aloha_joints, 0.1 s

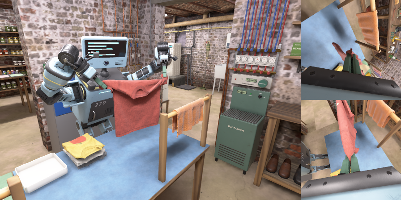R joints 137 42 -59 60 117 -107 -42, 563 -284 1268, 13 65 -74, 98 -19 1, 5. L joints 150 28 -84 68 107 -85 90, 615 134 1270, 43 -37 -82, 56 -60 57, 3. Torso joints 386. Base. Camera 1307 -733 1478, -65 69 -32, 73 69 1
[2.625, 0.495, -1.458, 1.191, 1.868, -1.485, 1.577, 0.03, 2.383, 0.739, -1.021, 1.047, 2.038, -1.870, -0.733, 0.04, 0.386, 0.000, 0.000, 0.000]

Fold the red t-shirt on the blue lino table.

[2.625, 0.495, -1.458, 1.191, 1.868, -1.486, 1.577, 0.04, 2.383, 0.739, -1.021, 1.047, 2.038, -1.870, -0.733, 0.06, 0.386, 0.000, 0.000, 0.000]
